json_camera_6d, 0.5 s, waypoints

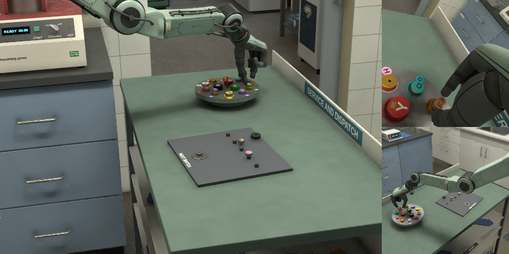R 192 -171 2108, 6 90 43, 64 -36 68, 13, tips 19 34 149, 20 79 150, 8 53 85, -14 48 77. Base. Camera 1640, -3 -92 -39
{"arm": {"position": [0.192, -0.171, 2.108], "rotation": [-0.765, -0.236, 0.599, 0.641, -0.362, 0.676], "gripper": 0.013, "thumb": [0.019, 0.034, 0.149], "index": [0.020, 0.079, 0.150], "middle": [0.008, 0.053, 0.085], "ring": [-0.014, 0.048, 0.077]}, "base": [0.000, 0.000, 0.000]}

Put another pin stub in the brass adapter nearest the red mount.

{"arm": {"position": [0.183, -0.156, 2.017], "rotation": [-0.724, -0.251, 0.642, 0.686, -0.351, 0.637], "gripper": 0.013, "thumb": [0.019, 0.033, 0.149], "index": [0.020, 0.078, 0.150], "middle": [0.008, 0.052, 0.089], "ring": [-0.014, 0.049, 0.079]}, "base": [0.000, 0.000, 0.000]}
